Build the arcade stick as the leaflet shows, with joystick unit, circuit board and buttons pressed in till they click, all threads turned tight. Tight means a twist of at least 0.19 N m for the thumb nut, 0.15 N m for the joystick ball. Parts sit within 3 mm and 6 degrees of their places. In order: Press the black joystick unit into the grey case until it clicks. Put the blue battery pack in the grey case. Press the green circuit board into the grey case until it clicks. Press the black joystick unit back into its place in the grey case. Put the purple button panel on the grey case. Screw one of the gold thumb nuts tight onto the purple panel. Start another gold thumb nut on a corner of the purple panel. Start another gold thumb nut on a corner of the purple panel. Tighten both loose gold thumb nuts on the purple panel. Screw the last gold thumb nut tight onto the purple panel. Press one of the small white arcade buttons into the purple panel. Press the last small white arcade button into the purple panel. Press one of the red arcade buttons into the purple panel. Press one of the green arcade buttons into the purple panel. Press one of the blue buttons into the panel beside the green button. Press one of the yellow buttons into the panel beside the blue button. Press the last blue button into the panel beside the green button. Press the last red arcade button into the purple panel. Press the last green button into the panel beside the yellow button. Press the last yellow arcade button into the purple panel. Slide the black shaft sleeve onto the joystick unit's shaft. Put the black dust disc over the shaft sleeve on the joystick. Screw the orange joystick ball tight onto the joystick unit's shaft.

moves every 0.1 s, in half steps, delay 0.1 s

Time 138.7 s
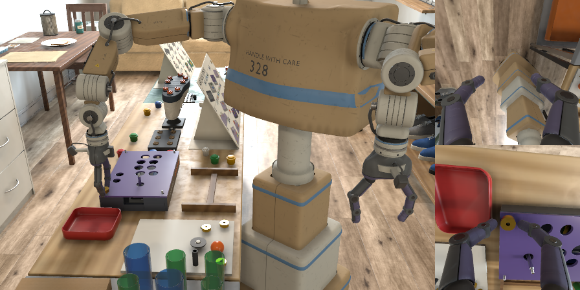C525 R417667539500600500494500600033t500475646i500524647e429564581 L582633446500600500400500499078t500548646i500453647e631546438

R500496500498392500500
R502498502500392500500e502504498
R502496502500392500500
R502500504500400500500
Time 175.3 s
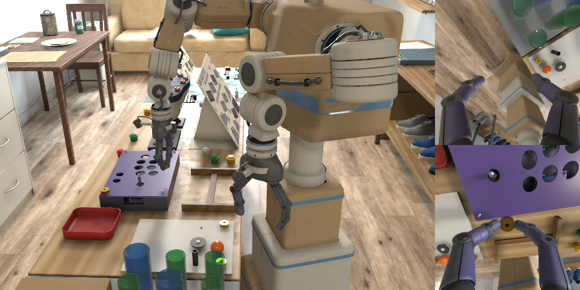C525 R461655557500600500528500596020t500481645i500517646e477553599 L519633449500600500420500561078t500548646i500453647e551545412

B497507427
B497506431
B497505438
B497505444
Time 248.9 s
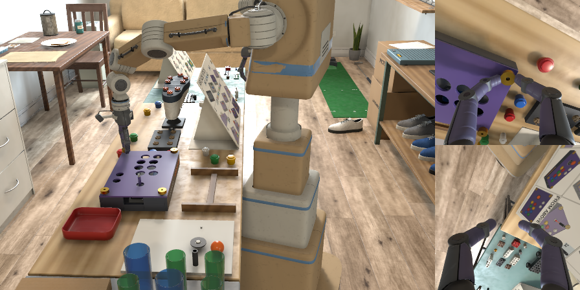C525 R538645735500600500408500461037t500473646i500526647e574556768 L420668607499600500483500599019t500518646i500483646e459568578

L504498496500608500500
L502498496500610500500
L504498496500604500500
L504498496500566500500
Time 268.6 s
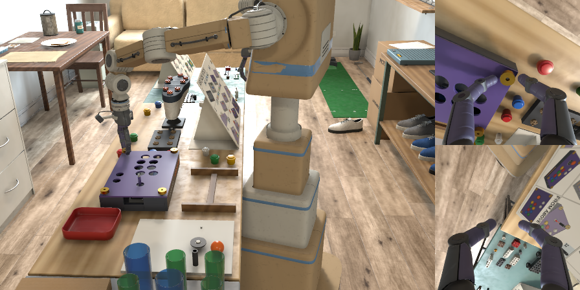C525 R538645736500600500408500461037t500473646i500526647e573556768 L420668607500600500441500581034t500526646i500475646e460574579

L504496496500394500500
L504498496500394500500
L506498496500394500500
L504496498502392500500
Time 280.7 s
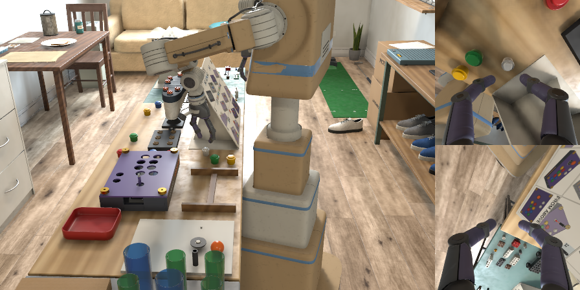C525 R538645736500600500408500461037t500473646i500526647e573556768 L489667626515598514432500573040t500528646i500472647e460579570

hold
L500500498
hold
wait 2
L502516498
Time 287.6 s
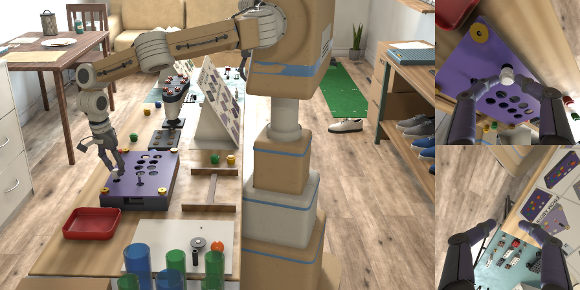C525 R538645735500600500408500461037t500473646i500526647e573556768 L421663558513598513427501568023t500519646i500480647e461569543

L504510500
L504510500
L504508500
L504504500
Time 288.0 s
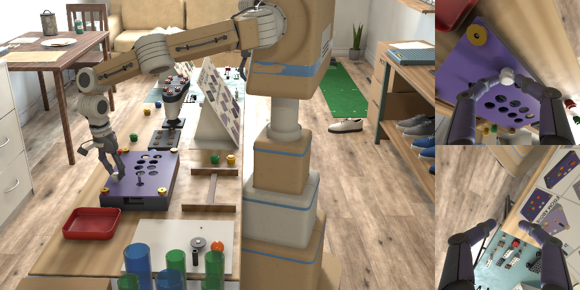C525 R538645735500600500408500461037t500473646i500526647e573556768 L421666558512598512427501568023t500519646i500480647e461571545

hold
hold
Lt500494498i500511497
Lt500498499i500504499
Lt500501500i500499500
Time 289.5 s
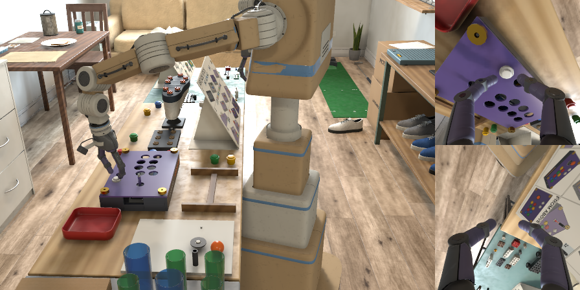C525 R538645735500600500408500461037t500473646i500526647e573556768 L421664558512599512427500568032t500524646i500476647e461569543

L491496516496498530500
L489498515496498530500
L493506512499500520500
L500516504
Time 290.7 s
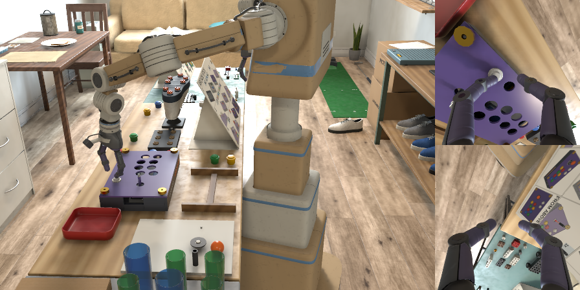C525 R537646735500600500408500461037t500473646i500526647e573556768 L417664561491599509427487568032t500524646i500475647e466568532

L510466497487500485500i500501499
hold
Li500501499
L502496498
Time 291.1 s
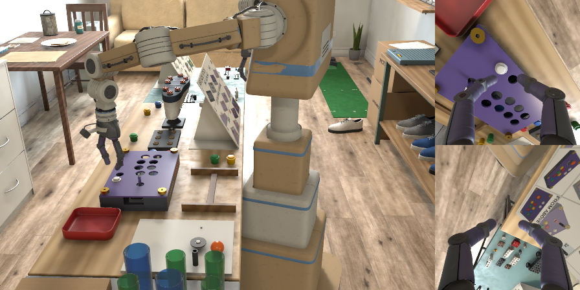C525 R538645735500600500408500461037t500473646i500526647e573556768 L419658560499600501427499568032t500524646i500476647e463565538

hold
L502496500498500500500
R500500508500492500500t500498500i500502500 L502488500
R495504524502480500500 L504472500
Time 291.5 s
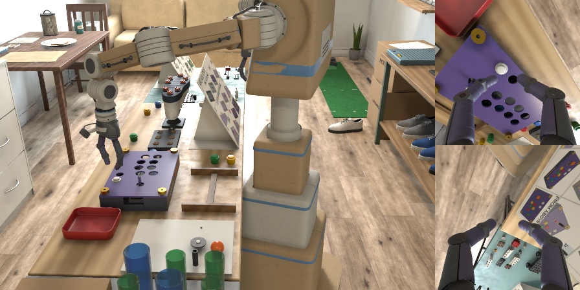C525 R538645735500600500408500461037t500473646i500526647e574556768 L419658560500600500427500568032t500524646i500476647e462564538

R492506534502470502500t500499500 L512458501
R490506539504464502500 L522450499e505468480
R490506537504464502500 L544456503e514460471
R488508537504466502500 L570472504
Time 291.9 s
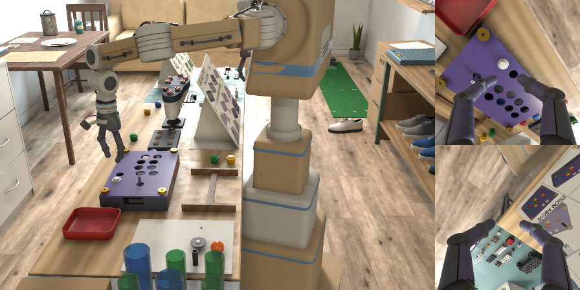C525 R535647743499600502419500441040t500471646i500528647e577557768 L422650560499600500427499568032t500524646i500476647e465558533

R486508535502466502500 L590486505
R484508535502466502500 L598492506e529492454
R482508533502466504500e498500500 L600494506e526488461
R480508535504464504500 L604494506
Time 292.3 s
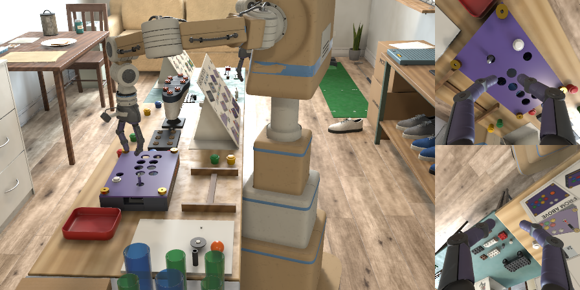C525 R532649749498600502433500425040t500472646i500528647e578558768 L437647562499600500427499568032t500524646i500476647e469556524

R478508533504464504500 L600492508
R478512529502466504500 L590496505
R474510529502466504500 L578496504
R472510526502464504500 L568496504
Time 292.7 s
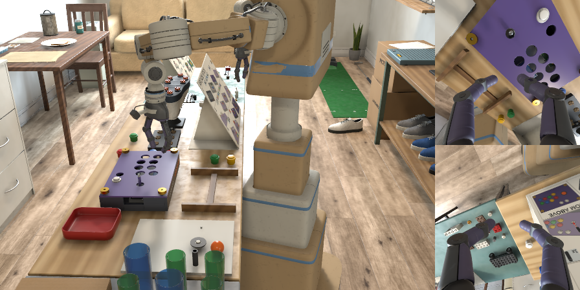C525 R527652757494600502457500410040t500472646i500528647e576558768 L459646563499600500427499568032t500524646i500476647e475556517

R473510524502464504500 L556496503
R471510522502466504500 L544496503
R469510518502466504500 L528498502
R467512516502466504500 L514498501
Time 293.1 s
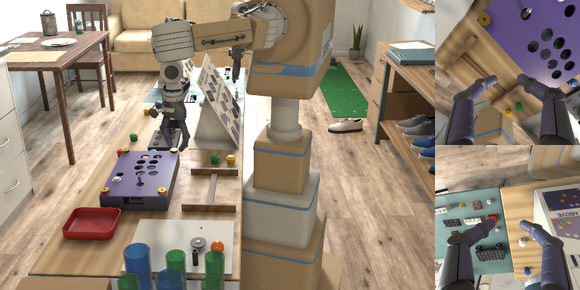C525 R521654762492600501479500402040t500472646i500528647e573559768 L469645564499600500427500568032t500524646i500476647e476557516

R467512512502466504500
R465512510502466504500
R464510506500466504500
R464510504500466504500
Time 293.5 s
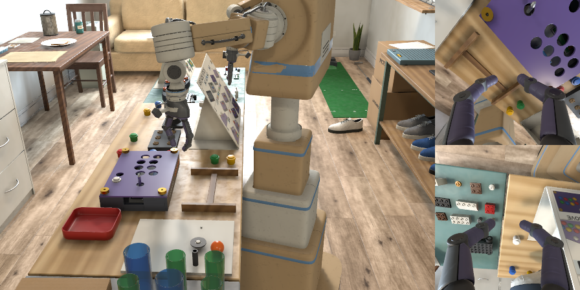C525 R513658765490599499507500400040t500472646i500528647e566560767 L471645564500600500427500568032t500524646i500476647e476557516

R462510500500464504500
R464510498500466504500
R464510494500466504500
R464510492500466504500e455504487
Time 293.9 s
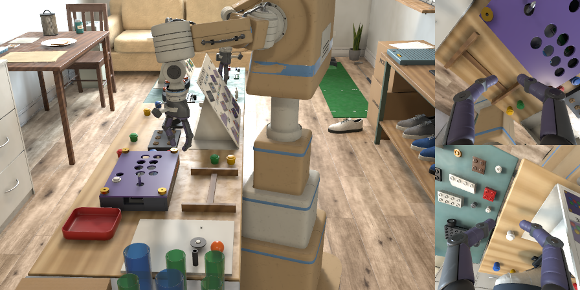C525 R505660765488599496529499404040t500472646i500528647e560561766 L470645564500600500427500568032t500524646i500476647e476557516

R463510490500464504500e453502483
R463508490500466504500
R463508486500466504500
R465508484498466504500
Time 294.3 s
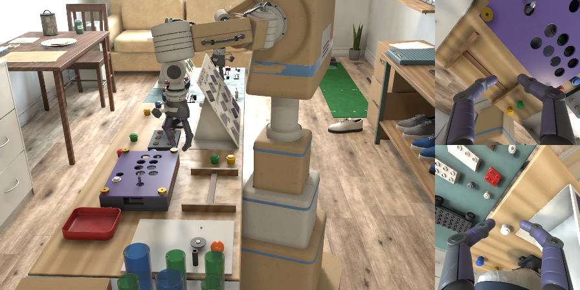C525 R497663764487599492552500415040t500472646i500528647e551562762 L470645564500600500427500568032t500524646i500476647e476557516

R467508482498464504500e459518480
R467508480498466502500e459520474
R467506478498466502500
R467506478498466502500
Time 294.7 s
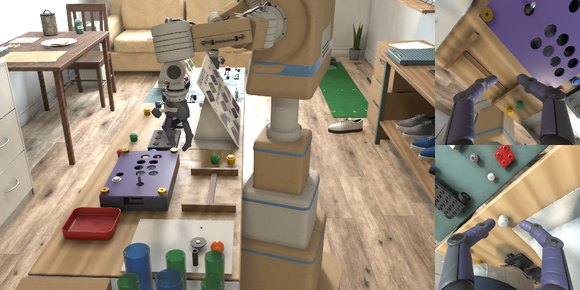C525 R489666759489598487574499433040t500472646i500528647e541565757 L470645564500600500427500568032t500524646i500476647e476557516

R469506478498468504500
R471506476498468504500
R481504483500476502500
R490500491500488500500
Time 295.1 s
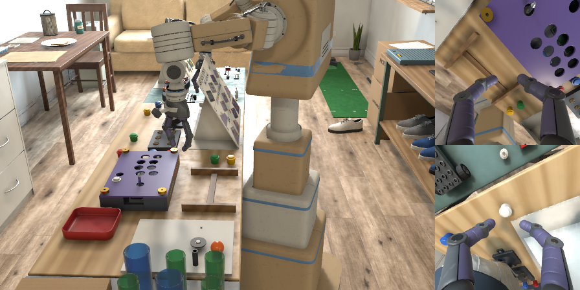C525 R482667755491598482588500452040t500472646i500528647e533567751 L470645564500600500427500568032t500524646i500476647e476557516

hold
hold
hold
hold
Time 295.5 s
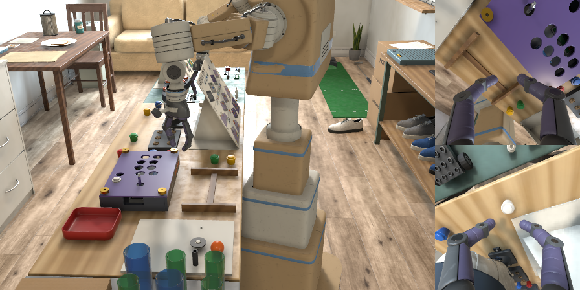C525 R481668754491598482589500455040t500472646i500528647e533568750 L470645564500600500427500568032t500524646i500476647e476557516

hold
R504498500
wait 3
R504516502
R506534504
R508544504
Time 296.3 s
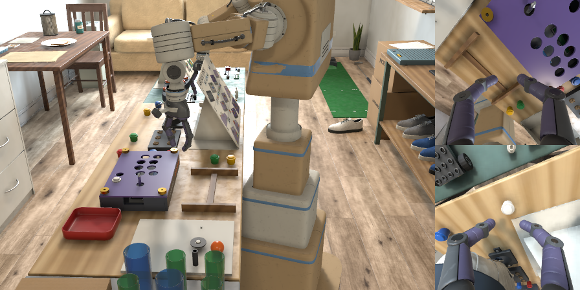C525 R481669755491598482589500455040t500472646i500528647e532569750 L470645564500600500427500568032t500524646i500476647e476557516

R506540502
R506530502
R504516502
R504506500502500502500
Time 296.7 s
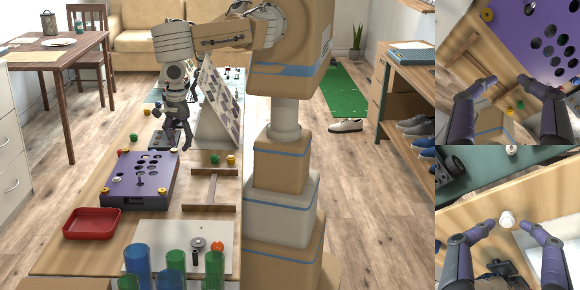C525 R482678755492598482589499455040t500472646i500528647e531576747 L470645564500600500427500568032t500524646i500476647e476557516

hold
hold
hold
Rt500505500i500494500
hold
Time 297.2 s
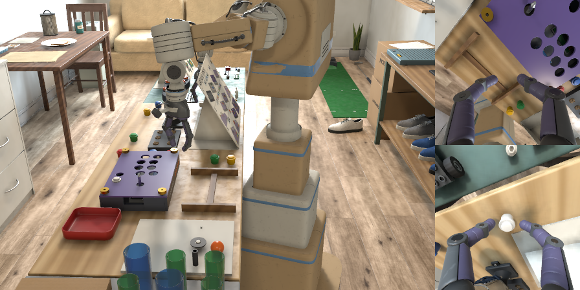C525 R482679756491598483589500455040t500472646i500528647e531577747 L470645564500600500427500568032t500524646i500476647e476557516

Rt500505500i500494500
Rt500505500i500494500
Rt500505500i500494500
Rt500505500i500494500
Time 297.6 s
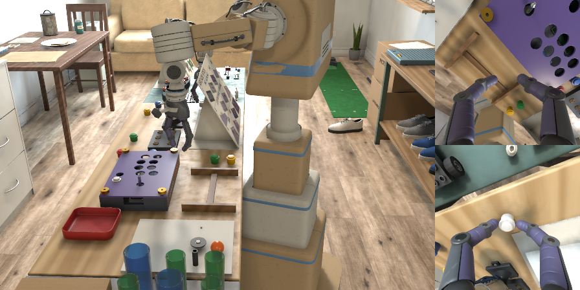C525 R482679756491598483589500455026t500478646i500521647e531577747 L470645564500600500427500568032t500524646i500476647e476557516

Rt500503499i500496498
Rt500506497i500491496
Rt500509496i500486494
hold
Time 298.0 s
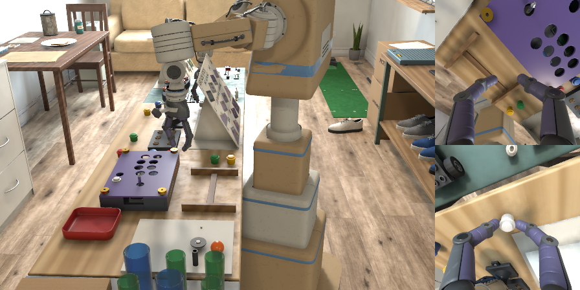C525 R482679756491598483589500455023t500480646i500519647e531577747 L470645564500600500427500568032t500524646i500476647e476557516

R502496498
R502494498
R502488500
R504482500
R504468498
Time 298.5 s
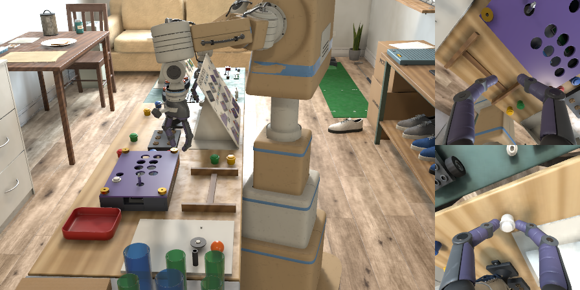C525 R482678756491598483589500455023t500480646i500519646e531576747 L470645564500600500427500568032t500524646i500476647e476557516

R504448500
R502428502
R500414504502500498500
R492402508504498496500
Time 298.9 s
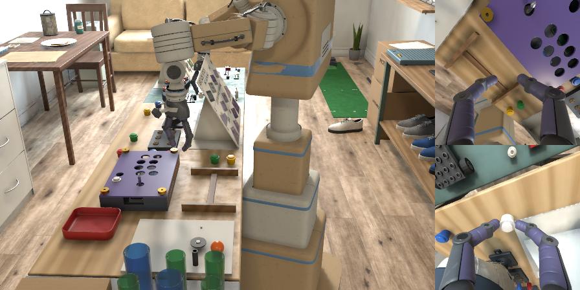C525 R482666756491598483589501455023t500480646i500519646e534568751 L470645564500600500427500568032t500524646i500476647e476557516

R485394511506498494500
R481388509506498494500
R484386505508498494500e476450473
R490384499508498494500
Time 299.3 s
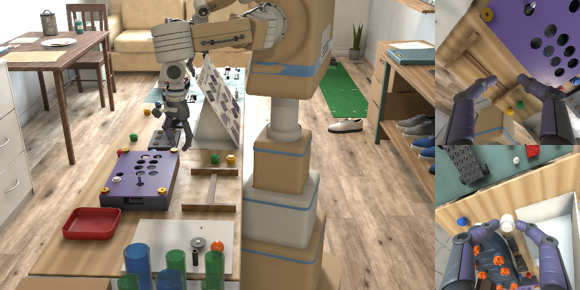C525 R478645759493599488590501456023t500480646i500519646e533555751 L470645564500600500427500568032t500524646i500476647e476557516

R496386494508500494500
R499388484508500494500
R504392470508498494500
R505402456508498494500e492436463
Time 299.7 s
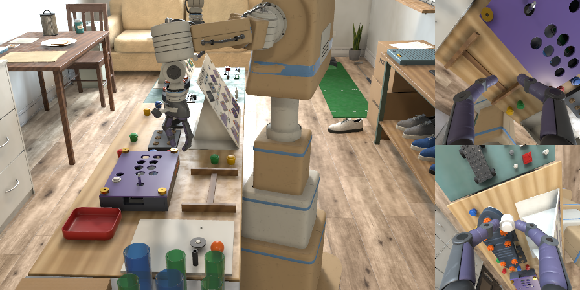C525 R477618756496600495590501456023t500480646i500519646e531539745 L470645564500600500427500568032t500524646i500476647e476557516

R501422444506498494500e490438457
R499446440506498494500e486452457
R497466442e486468463
R498482460502500498500e490484473
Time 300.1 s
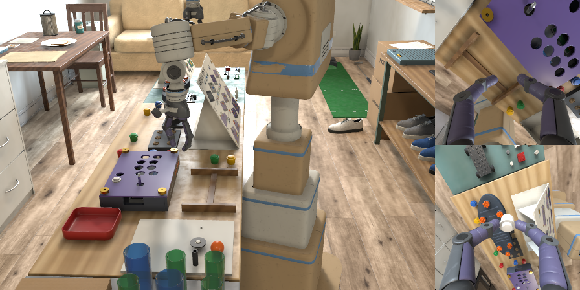C525 R476607746499600500591501458023t500480646i500519646e531529740 L470645564500600500427500568032t500524646i500476647e476556516

R503492482
hold
hold
R504498500
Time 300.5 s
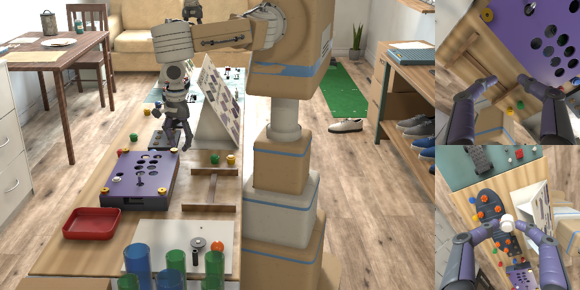C525 R476605742500600500590500457023t500480646i500519646e530527737 L470645564500600500427500568032t500524646i500476647e476557516

B500501503
B499506514
B498512529
B497519544
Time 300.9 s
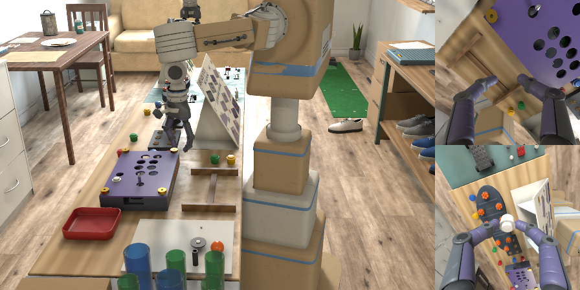C525 R472606739500600500592500460023t500480646i500519646e529527736 L472645561500600500425500566032t500524646i500476647e478557514

B497524556
B496528566
B495530573
B494531575
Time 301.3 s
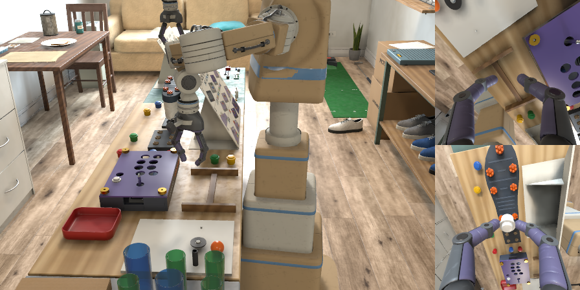C525 R450605707500600500598500479023t500480646i500519646e505527714 L485646532500600500413500550032t500524646i500476647e501557486

B495531573
B496528566
B496524557
B497519545
